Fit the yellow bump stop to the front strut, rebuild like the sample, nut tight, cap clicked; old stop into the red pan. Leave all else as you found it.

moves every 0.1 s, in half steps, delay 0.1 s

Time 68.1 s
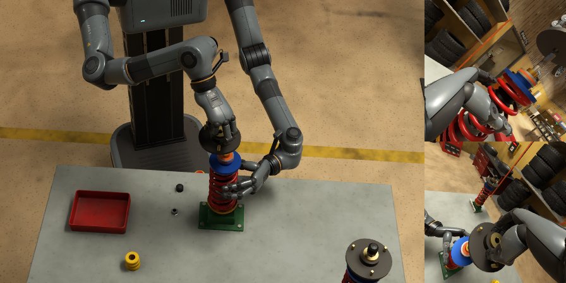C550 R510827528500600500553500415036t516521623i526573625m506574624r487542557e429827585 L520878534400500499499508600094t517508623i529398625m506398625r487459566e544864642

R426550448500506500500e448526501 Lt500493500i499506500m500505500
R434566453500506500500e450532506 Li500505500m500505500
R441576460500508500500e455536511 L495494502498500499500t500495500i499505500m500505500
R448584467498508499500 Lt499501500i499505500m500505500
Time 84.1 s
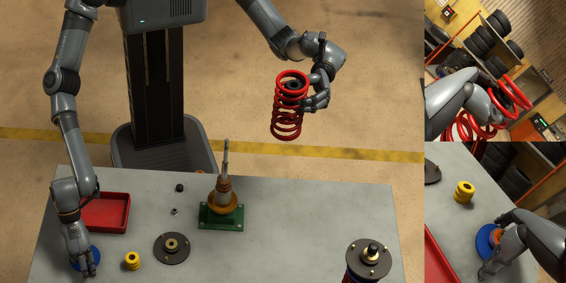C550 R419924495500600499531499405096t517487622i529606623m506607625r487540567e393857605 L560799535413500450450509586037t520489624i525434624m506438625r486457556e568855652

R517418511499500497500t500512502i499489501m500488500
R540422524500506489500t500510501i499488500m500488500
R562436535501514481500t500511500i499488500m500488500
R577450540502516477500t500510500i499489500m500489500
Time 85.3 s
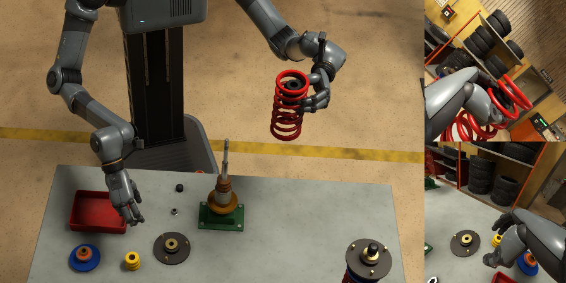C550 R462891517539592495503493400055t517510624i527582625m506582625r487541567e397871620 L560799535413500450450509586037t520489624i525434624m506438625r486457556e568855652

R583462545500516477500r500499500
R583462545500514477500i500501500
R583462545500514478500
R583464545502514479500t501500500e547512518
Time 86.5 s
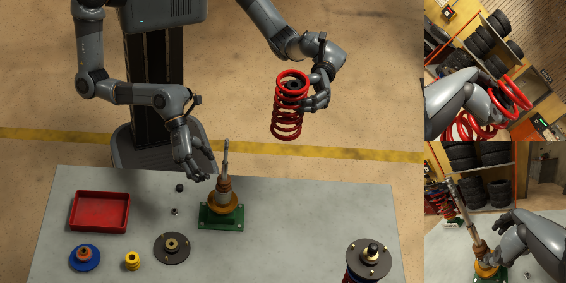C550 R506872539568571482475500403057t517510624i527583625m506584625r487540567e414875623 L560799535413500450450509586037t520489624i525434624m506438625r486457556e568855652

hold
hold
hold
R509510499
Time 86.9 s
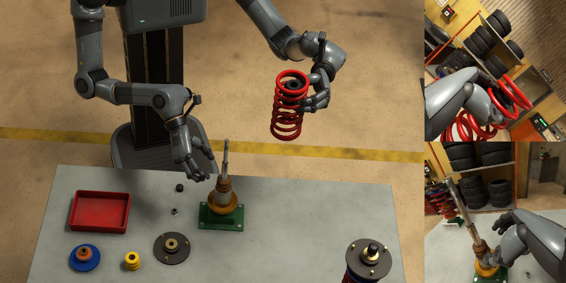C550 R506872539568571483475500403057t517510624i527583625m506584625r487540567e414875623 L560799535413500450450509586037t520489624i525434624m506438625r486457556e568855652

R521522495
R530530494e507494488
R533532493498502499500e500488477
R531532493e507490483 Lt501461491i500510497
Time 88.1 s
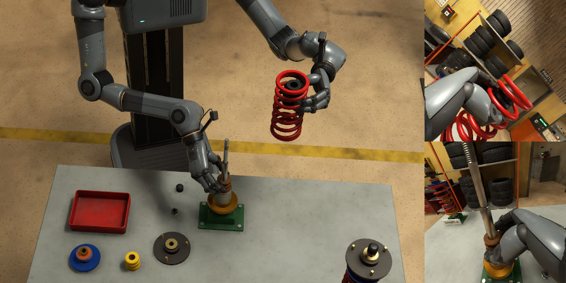C550 R518885536568571482474500403040t517518624i526575625m506574625r487540567e418873618 L560799535413500450450509586037t519489624i525434624m506438625r486457556e568855652

Rt499505500i500501500m500499500
Rt499505500
Rt500504499i500498500m500496499
R499496502t501510498i499493499m500491497r500500498
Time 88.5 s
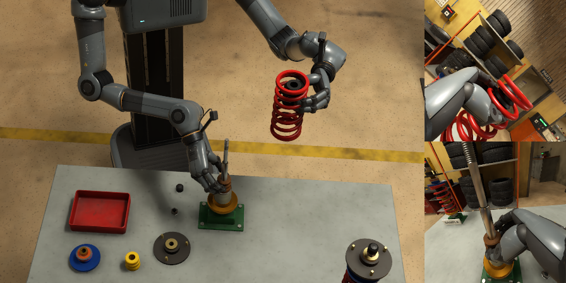C550 R518885536568571482474500403038t517521624i526576625m506574625r487540567e418873618 L560799535413500450450509586037t519489624i525434624m506438625r486457556e568855652

R499482502t502517496i499490498m500487496r500500497
R499464502t502518495i499490498r500500497
R499446504t502519495i499490498m500487496r500500497
R499432504r500500497
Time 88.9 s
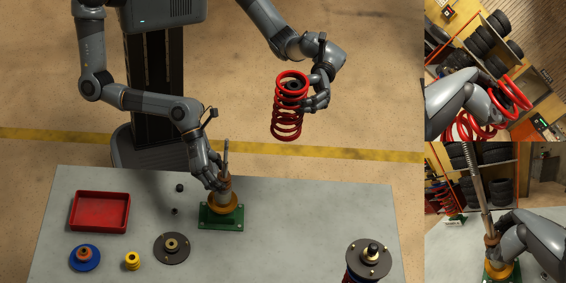C550 R518878535568571482474500403034t517522623i526573624m506572625r487540563e419872617 L560799535413500450450509586037t519489624i525434624m506438625r486457556e568855652

R499420502t501513497i500494499m500490497r500500497
R499412502t501515497i499493499m500489497r500500497e510478469
R499408504t501513497i500494499m500491497r500500497
R499406504r500501497
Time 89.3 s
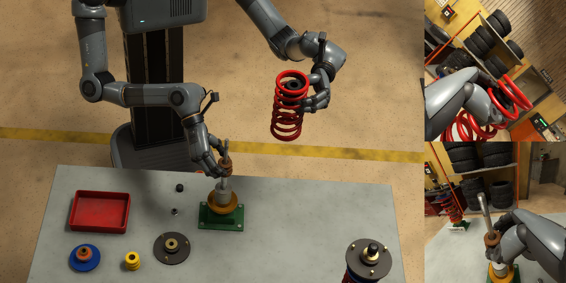C550 R518863535568571482474500403034t517522623i526573624m506572625r487540560e421869613 L560799535413500450450509586037t519489624i525434624m506438625r486457556e568855652

R499406502
R499408502t502515497i499493499m500490497r500501499
R499408504t502518496i499492499m500489497r500501499e516462463
R497410503t501514498i500494500m500491498r500501499e508454456
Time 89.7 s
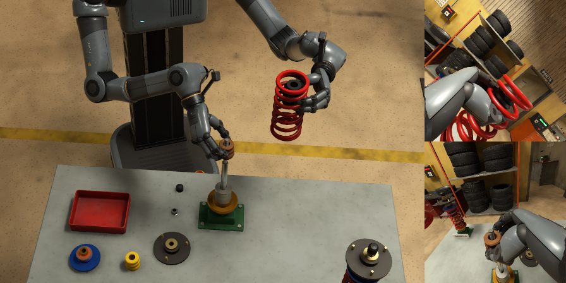C550 R518841536568571482474500403034t517521623i526573624m506571625r487541557e426861604 L560799535413500450450509586037t519489624i525434624m506438625r486457556e568855652

R491418501i500494499r500501499e510458463
R483432500500502500500e511470476
R459462501500510500500t501514497r500501500e492492493
R431494501500516500500e469516509
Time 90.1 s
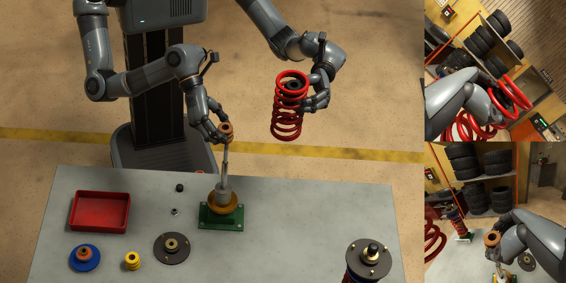C550 R515828535568571481473500404035t517521624i526573625m506571625r486542556e428855599 L560799535413500450450509586037t519489624i525434624m506438625r486457556e568855652

R409522501500520500500t501515497e451532522
R401534500500522500500e444540530
R401544500500522500500t501517496i500493499m500490497e441540537
R406548500500522500500t502519495i499492498m500489496e441538542
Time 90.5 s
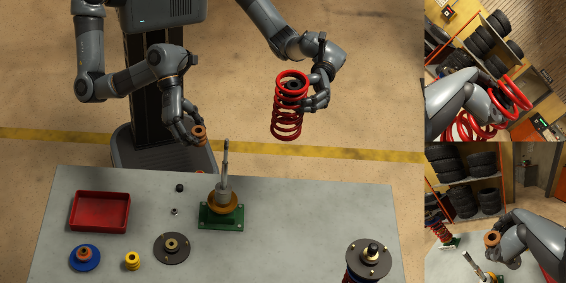C550 R493834535564571469457500410034t517521624i526573625m506571625r486543556e415862605 L559799535413500450450509586037t519489624i525434624m506438625r486457556e568855652

R408552501500524500500t502520495e441536546
R409554501500524500500
R410556500500522500500
R412560500499522502500t501517496i500493499m500490497
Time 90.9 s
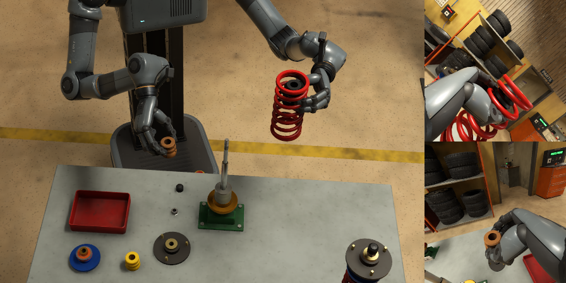C550 R474846534558570459442500419034t517521623i526573624m506571625r486543556e403870616 L560799535413500450450509586037t519489624i525434624m506438625r486457556e568855652

R414562501499524502500t501514497i500495499m500492497e450522556
R416566502500524500500e452518557
R420568501500524500500e458516559
R423570500500524500500e465514557
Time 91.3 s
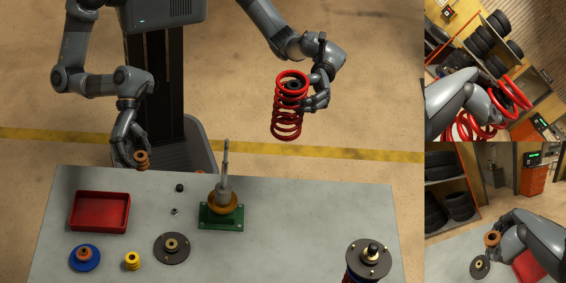C550 R457859533551571451430500428034t517521623i526573624m506571625r486543556e395873626 L560799535413500450450509586037t519489624i525434624m506438625r486457556e568855652

R425574501500524500500e470512555
R429580500500522500500e475510555
R434582500500522500500e482508551
R437586501500524500500e490508543
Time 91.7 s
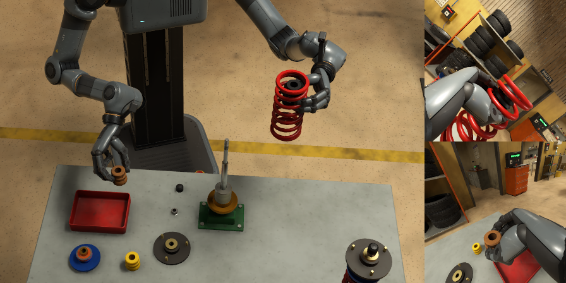C550 R441876532542571443419500441034t517521623i526573624m506571625r486543556e388876638 L560799535413500450450509586037t519489624i525434624m506438625r486457556e568855652

R445590502500524500500e498508538
R454594502499524502500e506508530
R467592502500522500500e514508520
R476588501500520500500e518510514
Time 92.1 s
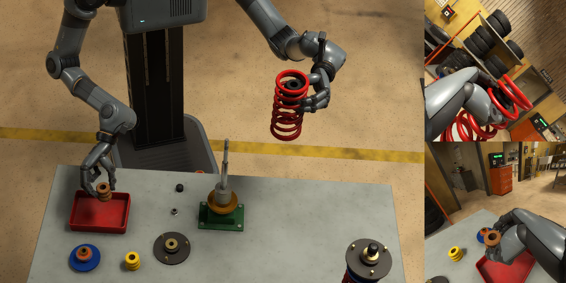C550 R429898532530571436409500458034t517521623i526573624m506571625r486543556e388878647 L560799535413500450450509586037t519489624i525434624m506438625r486457556e568855652

R484568502500516500500e517508507
R492546503500510500500
R495520502
R497506501500502500500
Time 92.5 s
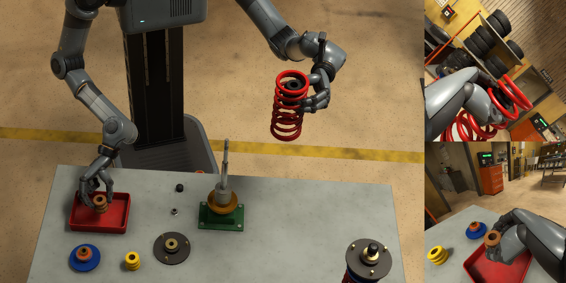C550 R427909532524571434406500466034t517521623i526573624m506571625r486543556e391879648 L560799535413500450450509586037t519489624i525434624m506438625r486457556e568855652

R499498502
hold
R499500502 Lt502462491i500510497m500528483
R497518501 Li500510497
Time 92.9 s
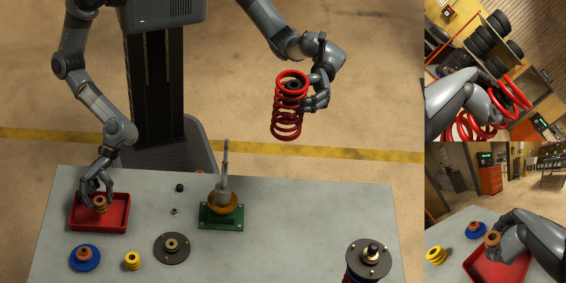C550 R427909532524571434406500466034t517521623i526573624m506571625r486543556e391879648 L560799535413500450450509586037t519489624i525434624m506438625r486457556e568855652

R497538503 Li500510497
R499546504 Li500510497
R499546502 Li500510497
R499538502 Li500510497
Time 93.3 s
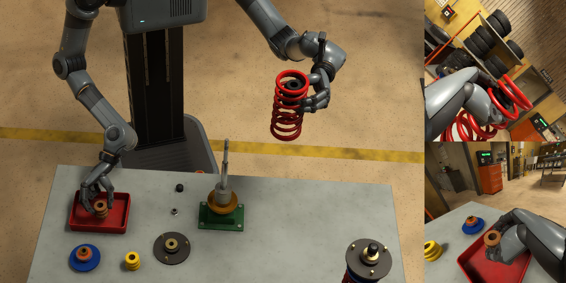C550 R427919532524571434406500466034t517521623i526573624m506571625r486543556e393880649 L560799535413500450450509586037t520489624i525434624m506438625r486457556e568855652

R499528502t500510498i500496499m500493498e500498496 Li500510497
R499514502t500503500i500499500m500498500 Li500510497
Rt500499500i500501500m500501500 Li500510497
Rt500499500i500501500 Li500510497
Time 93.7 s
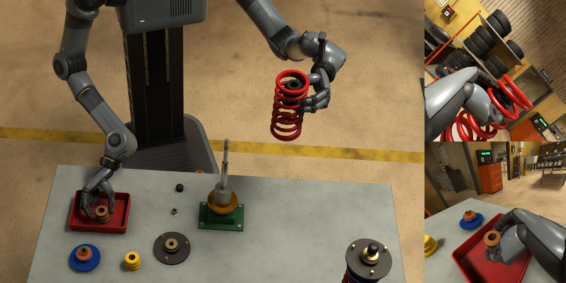C550 R427923532524571434406500466036t517520624i526574624m506572625r486543556e393880648 L560799535413500450450509586037t520489624i525434624m506438625r486457556e568855652

Rt500499500i500502500m500502500 Li500510497
Rt500498500i500503500m500503500 Li501510497
Rt500495500i501506500m500507500r500499502 Li501510497
Rt500491500i501508500m500510500r500499505 Li501510497
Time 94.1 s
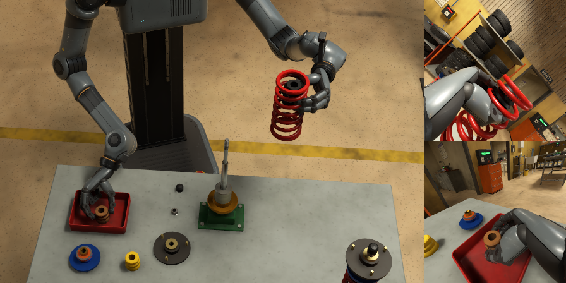C550 R427923532524571434406500466043t517517624i526578624m506576625r486543557e393880648 L560799535413500450450509586037t520489624i525434624m506438625r486457556e568855652

Rt500493500r500498506 Li501510497
Rr500498506 Li501510497
Rr500499505 Li501510497
Li501510497
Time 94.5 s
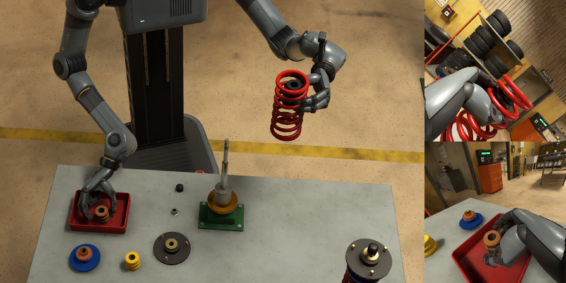C550 R427923532524571434406500466057t517510624i527584624m506584625r487540564e393880648 L560799535413500450450509586037t520489624i525434624m506438625r486457556e568855652

Rr500500502 Li501510497
Li501510497
Li501510497
Li501510497
R499498502 Li501510497
R499494502 Li501510497
R499480502 Li501510497
R499462502 Li501510497
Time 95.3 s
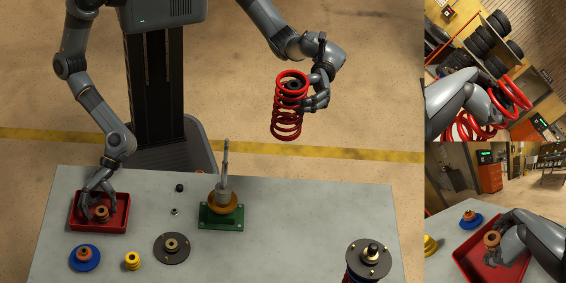C550 R427922532524571434406500466057t517510624i527584624m506584625r487540566e392880648 L560799535413500450450509586037t520489624i525434624m506438625r486457556e568855652

R501440496 Li501510497
R509426488e499498485 Li501510497
R526438465500496500500e509496461 Li501510497
R539462442500490500500 Li501510497
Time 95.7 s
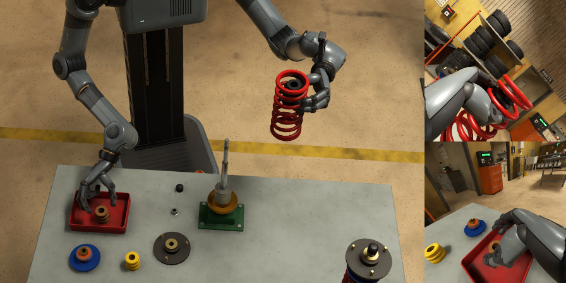C550 R428911531524571434406500466057t517510624i527584624m506584625r487540566e392880647 L560799535413500450450509586037t520489624i525434624m506438625r486457556e568855652

R549484429500488500500 Li501509497
R553498424498490499500 Li501509497
R553504428498490499500 Li501510497
R548504437500490500500e535482438 Li501510498
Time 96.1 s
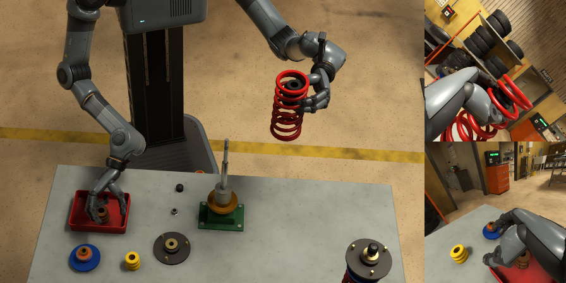C550 R440907514529571436409500458057t517510624i527584624m506584625r487540566e402877630 L560799535413500450450509586037t520489624i525434623m506438625r486457556e568855652

R535502454500492500500e525482452 Li501510498
R523500468 Li501510497
R510500487498498499500 Li501510497
Li501510497
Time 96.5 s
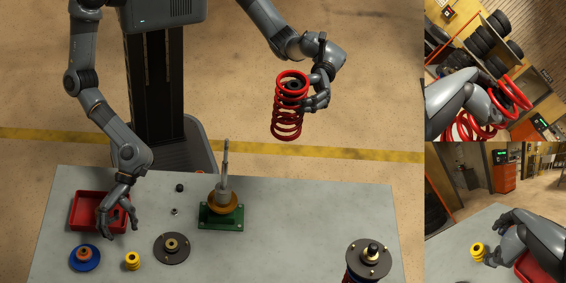C550 R447907505532571437411500454057t517510624i527584624m506584625r487540566e406874623 L560799535413500450450509586037t520489624i525434624m506438625r486457556e568855652

Li501509497
Li501509497
R499498502 Li501510497
Li501510498
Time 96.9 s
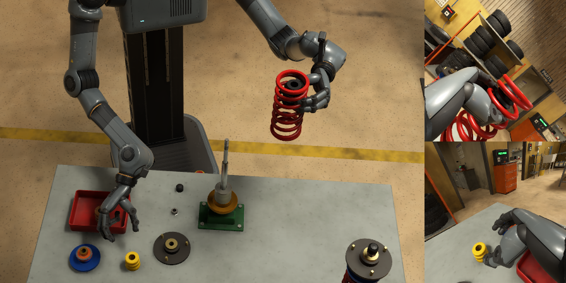C550 R447907505533570437411500454057t517510624i527584624m506584625r487540566e406874623 L560799535413500450450509586037t520489624i525434623m506438625r486457556e568855652

R501506496 Li501509498
R507520488 Li501510497
R512534479 Li501510497
R517544472 Li501510497
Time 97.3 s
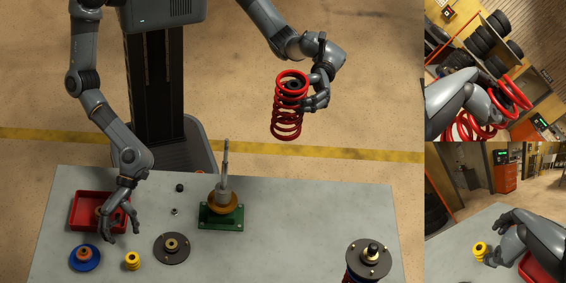C550 R448911503532570437411500454057t517510624i527584624m506584625r487540566e409873620 L559799535413500450450509586037t520489624i525434624m506438625r486457556e568855652

R518546470 Li501509497
R517538472 Li501509497
R514530475t500505500i499494501m500495500 Li501509497
R510524480 Li501509498
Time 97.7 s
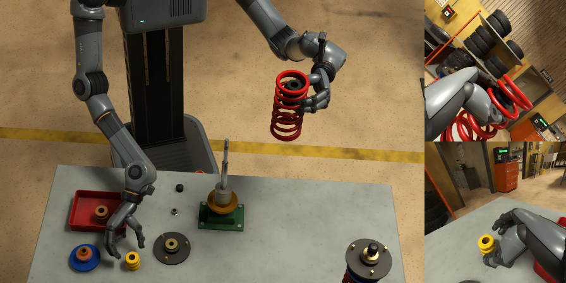C550 R451919497533570437411500454057t517510624i527584624m506584625r487540566e415871615 L560799535413500450450509586037t520489624i525434623m506438625r486457556e568855652

R507516488t500505500m500495500 Li501509498
R502506494t500504500i499494500m500495500 Li501510498
Rt500504500i499493500m500494500 Li501510497
Rt500504500i499493500m500494500 Li501510497
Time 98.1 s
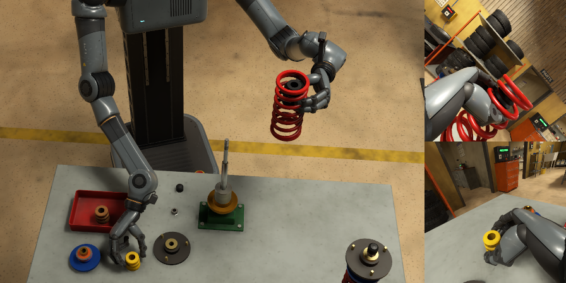C550 R453923493533570437411500454043t517516624i526575625m506577625r487540566e420868612 L560799535413500450450509586037t520489624i525434624m506437625r486457556e568855652

Rt500504500i499493500m500494500 Li501510497
Rt500499500i500497500m500494500 Li501509497
Rm500494500 Li501509497
Rt500506499i500495499m500498499 Li501509497
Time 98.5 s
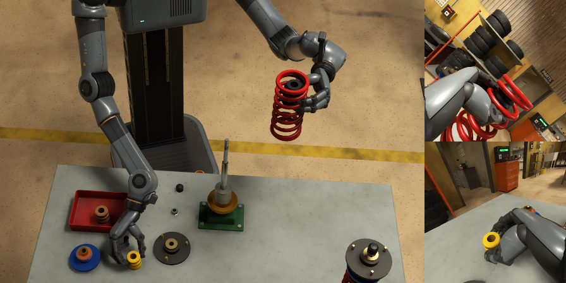C550 R453923493533570437411500454037t517517624i526570626m506570625r487540566e420868612 L560799535413500450450509586037t520489624i525434624m506438625r486457556e568855652

Rt500516498i499491498m500497498r500500498 Li501509498
R499488502t501523496i499489497m500494497r500500497 Li501509498
R499468502t502522495i499488497m500492497r500500497 Li501510498
R499442502500498500500t503522495i499487497m500490497r500500497 Li501510497
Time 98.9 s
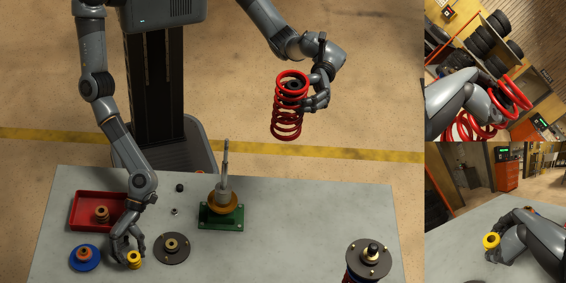C550 R453922493533570437411500454034t516519624i525569625m506570625r487540565e420868612 L560799535413500450450509586037t520489624i525434624m506437625r486457556e568855652

R501414503500496500500r500500497e468506505 Li501510497
R504398506500490500500r500500497 Li501510497
R508394507500484500500r500500497 Li501509497
R513394510500480500500 Li501509497
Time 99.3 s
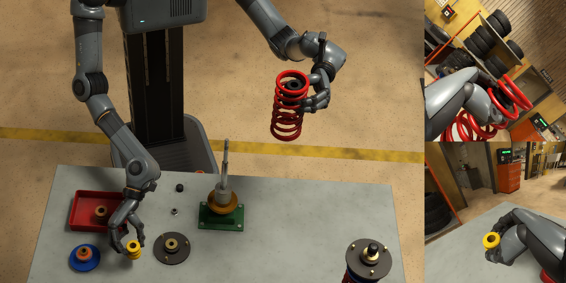C550 R454906494535571438413500451034t516519624i525569625m506569625r487540561e414869613 L560799535413500450450509586037t520489624i525434624m506438625r486457556e568855652

R520394514500480500500r500501498e474494496 Li501509498
R529396520500478500500e479490492 Li501509498
R534400524500478500500e487490490 Li501510498
R539404528500480500500r500501498e494490487 Li501510497
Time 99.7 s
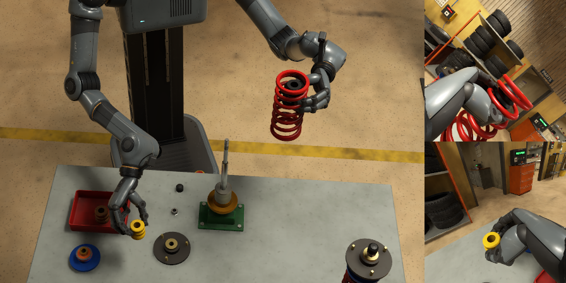C550 R459884497544571445422500438034t516519624i525569625m506569625r487541558e408869613 L560799535413500450450509586037t520489624i525434624m506437625r486457556e568855652

R544406530500480500500e500488483 Li501510497
R552410533500478500500e507488483 Li501510497
R555414536500478500500e512486481 Li501509497
R558418539501480498500e516484481 Li501509497
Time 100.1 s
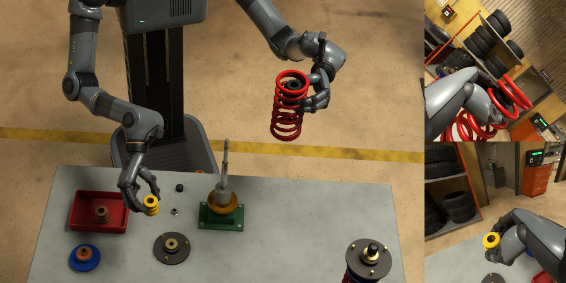C550 R470862504553571453434500425034t516519624i525569625m506569625r487542556e409865609 L560799535413500450450509586037t520489624i525434624m506438625r486457556e568855652

R561422543501480498500e521482480 Li501509497
R564426544500478500500e525482480 Li501509498
R566428545500478500500e528480477 Li501509498
R568432546500480500500 Li501510498
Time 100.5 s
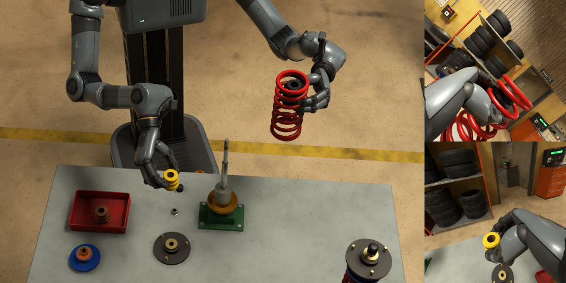C550 R482847512559571461445500417034t516519624i525569625m506569625r487542556e412862606 L560799535413500450450509586037t520489624i525434623m506437625r486457556e568855652

R571436549500480500500 Li501510497
R575440550500478500500 Li501510497
R577444551500478500500 Li501510497
R575452550501480498500e538476485 Li501509497
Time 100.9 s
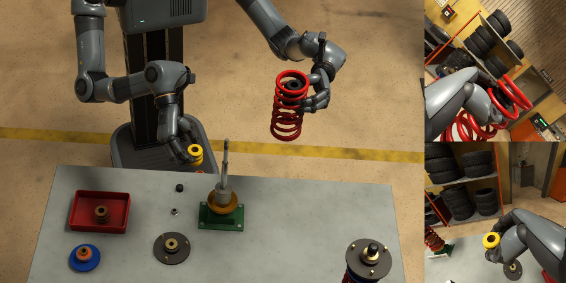C550 R498834523564571471458500409034t516519624i525569625m506569625r487542556e421858601 L560799535413500450450509586037t520489624i525434624m506438625r486457556e568855652

R574462552499480497500t504522495i499486496m500491497r500501500e535478488 Li501509497
R564478546498482499500 Li501509498
R545496533500488500500 Li501509498
R525504518500494500500 Li501510498
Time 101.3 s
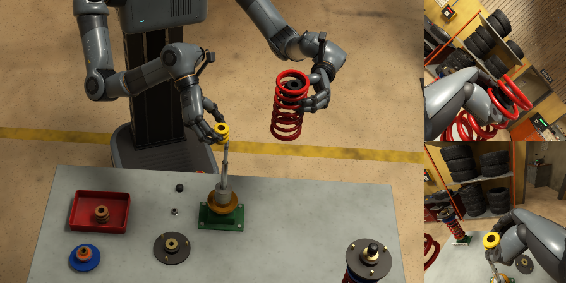C550 R514826533568571480472500404034t517519624i525569625m506569625r486543556e428854599 L560799535413500450450509586037t520489624i525434624m506437625r486457556e568855652

R507502509 Li501510497
R499500504501498498500 Li501510497
Li501510497
Li501509497
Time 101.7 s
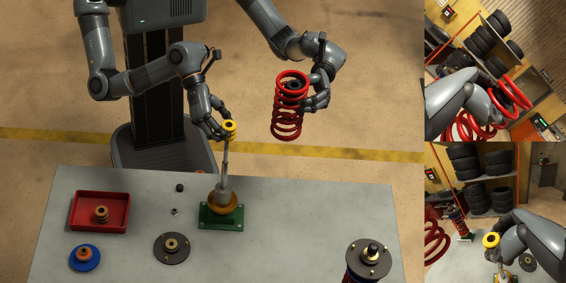C550 R518827536569571482475500403034t517519624i525569625m506569625r486543556e430854599 L560799535413500450450509586037t520489624i525434624m506438625r486457556e568855652

R497502501t503527493i499484495m500489496 Li501509497
R494512498t503528493 Li501509497
R493522497i499483495 Li501509498
R494528498t503528492m500489496 Li501509498
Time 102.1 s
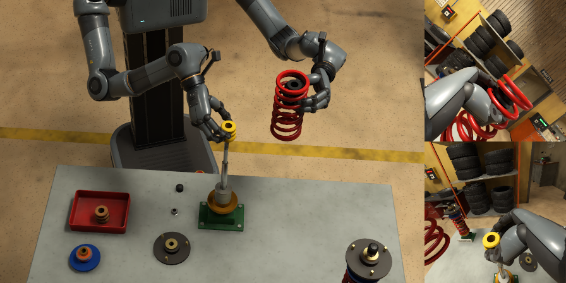C550 R517828535569571483475500403033t517519624i525569625m506569624r486543556e429855600 L560799535413500450450509586037t520489624i525434623m506437625r486457556e568855652

R497540501 Li501509498
R499558504 Li501510497
R499570504e476530523 Li501510497
R499576504e475528525 Li501510497
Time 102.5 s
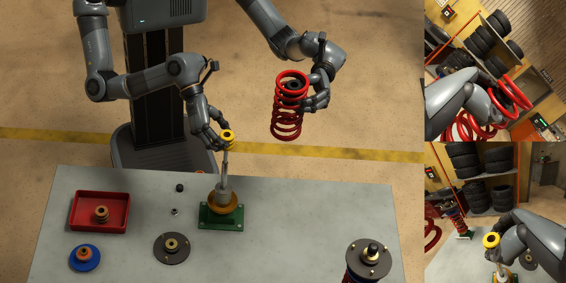C550 R517838535569571483475500403033t517519624i525568625m506569624r486543556e427859603 L560799535413500450450509586037t520489624i525434624m506437625r486457556e568855652

R497578503e479528526 Li501509498
R497578503e481528527 Li501509498
R497578501e484526526 Li501509497
R499578502e484522526 Li501510497
